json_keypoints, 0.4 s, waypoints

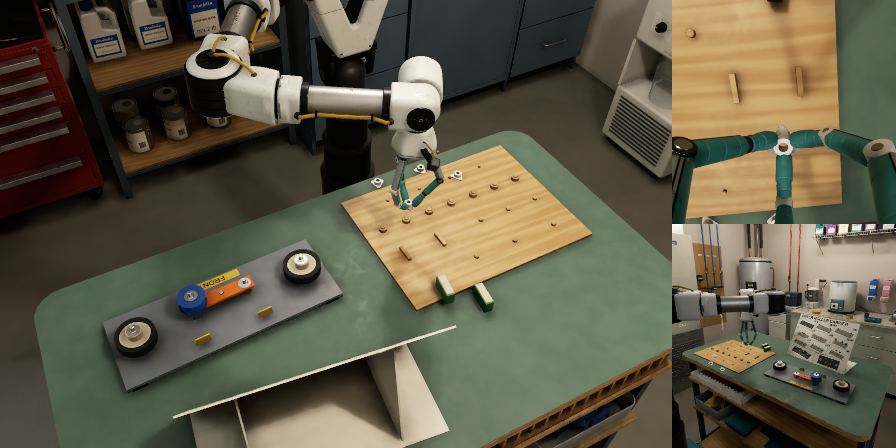R 497 -111 116, -1 -1 -100, -59 -80 1, 11, tips 0 -12 199, 10 6 199, -9 6 199. Base. Camera 1289 -651 1066, -62 29 -73, 45 89 -2
{"arm": {"points": [497.5, -109.3, 236.1, 505.8, -98.2, 115.9, 487.5, -123.0, 116.3], "thumb": [0.0, -12.4, 198.9], "index": [10.3, 5.9, 198.9], "middle": [-9.5, 5.6, 199.1]}, "base": [0.0, 0.0, 0.000]}

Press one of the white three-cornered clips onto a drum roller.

{"arm": {"points": [487.8, -284.3, 235.7, 491.6, -278.6, 115.5, 480.5, -295.2, 116.0], "thumb": [0.0, 0.1, 194.5], "index": [-4.5, -3.3, 192.5], "middle": [4.2, -4.4, 192.7]}, "base": [-0.1, -0.2, 0.000]}
